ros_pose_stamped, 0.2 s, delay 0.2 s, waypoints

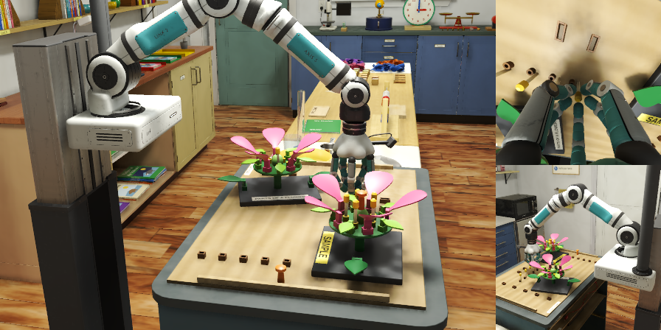R 691 38 73, 0 0 -100, -60 -80 0, 21, tips 0 -19 147, 18 -6 146, 11 15 147, -11 15 146, -18 -6 146. Base. Camera 770 -1396 634, -23 92 -33, 97 23 -3
pose: {position: {x: 0.6908, y: 0.0381, z: 0.0730}, orientation: {x: 0.949, y: -0.314, z: -0.001, w: 0.000}}
gripper: {position: 0.0213}
thumb: {thumb_x: 0.0000, thumb_y: -0.0188, thumb_z: 0.1466}
index: {index_x: 0.0182, index_y: -0.0060, index_z: 0.1463}
middle: {middle_x: 0.0110, middle_y: 0.0152, middle_z: 0.1469}
ring: {ring_x: -0.0106, ring_y: 0.0150, ring_z: 0.1463}
little: {little_x: -0.0184, little_y: -0.0058, little_z: 0.1462}
base: {forward: 0.0000, left: 0.0000, turn_left: 0.000}

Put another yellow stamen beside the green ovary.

pose: {position: {x: 0.6909, y: 0.0389, z: 0.0720}, orientation: {x: 0.949, y: -0.314, z: -0.001, w: 0.000}}
gripper: {position: 0.0091}
thumb: {thumb_x: 0.0000, thumb_y: -0.0120, thumb_z: 0.1467}
index: {index_x: 0.0134, index_y: -0.0039, index_z: 0.1464}
middle: {middle_x: 0.0062, middle_y: 0.0089, middle_z: 0.1461}
ring: {ring_x: -0.0075, ring_y: 0.0102, ring_z: 0.1464}
little: {little_x: -0.0144, little_y: -0.0048, little_z: 0.1462}
base: {forward: -0.0005, left: -0.0005, turn_left: 0.000}
